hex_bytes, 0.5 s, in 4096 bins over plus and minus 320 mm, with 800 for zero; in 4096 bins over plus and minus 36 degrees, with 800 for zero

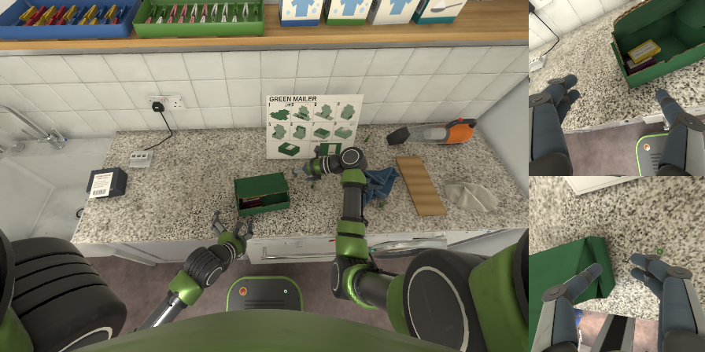R 157 761 442, -26 93 27, 96 26 4, 40, tips 0 -30 145, 12 27 146, -12 27 146. L -109 741 243, -10 58 81, 91 38 -16, 110, tips 0 65 146, 12 -62 147, -12 -61 147. Base. Head 0 60. Camera 895, 0 87 50, 100 0 0

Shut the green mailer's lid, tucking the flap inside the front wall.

9266908CE79B78457DAF38008008008008008008008008008C18537A184B7EABD24218007D97FA80082E7FF80082D7FF800800800800800
